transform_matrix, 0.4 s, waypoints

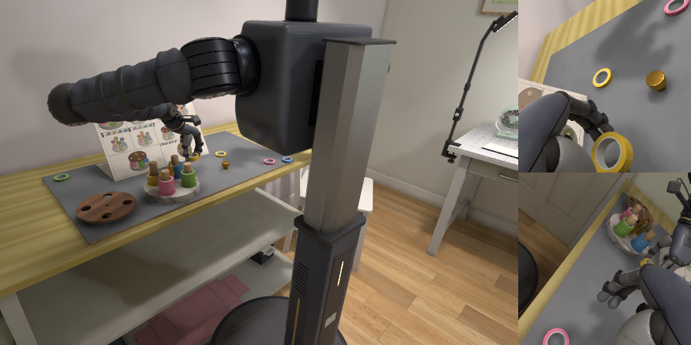R 360 -223 163, 0 0 -100, -9 100 0, 59, tips 15 10 125, 24 83 126, 6 84 125, -10 40 66, -21 39 59. L 467 64 75, 0 0 -100, -43 90 0, 41, tips 15 -18 124, 23 -75 125, 6 -74 125, -9 -40 59, -21 -40 54. Base. Camera -491 569 550, 67 -59 -45, -64 -77 4
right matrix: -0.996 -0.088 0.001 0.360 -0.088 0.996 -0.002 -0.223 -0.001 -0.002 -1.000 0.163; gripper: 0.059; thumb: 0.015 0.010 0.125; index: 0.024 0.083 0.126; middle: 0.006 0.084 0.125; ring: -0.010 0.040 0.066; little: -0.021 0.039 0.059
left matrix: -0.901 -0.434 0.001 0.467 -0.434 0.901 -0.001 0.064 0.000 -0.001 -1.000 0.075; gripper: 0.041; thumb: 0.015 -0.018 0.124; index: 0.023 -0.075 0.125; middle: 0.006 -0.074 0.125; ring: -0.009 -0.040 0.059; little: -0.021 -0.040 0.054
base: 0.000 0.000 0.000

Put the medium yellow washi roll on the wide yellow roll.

right matrix: -0.996 -0.088 0.002 0.360 -0.088 0.996 -0.002 -0.223 -0.001 -0.002 -1.000 0.163
left matrix: -0.890 -0.455 0.003 0.471 -0.455 0.890 -0.001 0.127 -0.003 -0.002 -1.000 0.142; gripper: 0.026; thumb: 0.016 -0.025 0.123; index: 0.023 -0.071 0.124; middle: 0.006 -0.071 0.125; ring: -0.010 -0.041 0.058; little: -0.021 -0.041 0.053
